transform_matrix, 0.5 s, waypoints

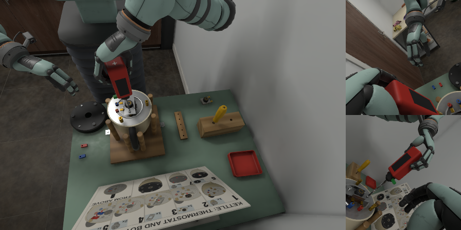R 403 -72 307, 24 35 -91, 52 74 42, 47, tips 13 9 104, 18 69 105, 3 69 105. L 438 77 382, -1 0 -100, -35 94 0, 36, tips 8 -14 104, 18 -61 105, 4 -63 105. Base. Camera 740 130 693, -47 17 -87, 19 98 8
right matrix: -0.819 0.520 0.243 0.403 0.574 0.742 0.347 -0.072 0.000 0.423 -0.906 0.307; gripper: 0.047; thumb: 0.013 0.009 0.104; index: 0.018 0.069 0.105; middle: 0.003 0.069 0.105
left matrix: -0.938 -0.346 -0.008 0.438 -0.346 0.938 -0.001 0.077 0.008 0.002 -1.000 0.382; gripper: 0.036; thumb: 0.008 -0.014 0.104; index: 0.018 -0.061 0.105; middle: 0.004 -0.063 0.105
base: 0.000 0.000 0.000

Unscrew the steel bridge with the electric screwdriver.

right matrix: -0.819 0.521 0.242 0.404 0.574 0.742 0.346 -0.071 0.001 0.422 -0.906 0.307; thumb: 0.013 0.010 0.104
left matrix: -0.938 -0.347 -0.013 0.439 -0.347 0.938 0.000 0.078 0.012 0.005 -1.000 0.373; gripper: 0.021; thumb: 0.015 -0.047 0.094; index: 0.017 -0.041 0.099; middle: 0.004 -0.050 0.101
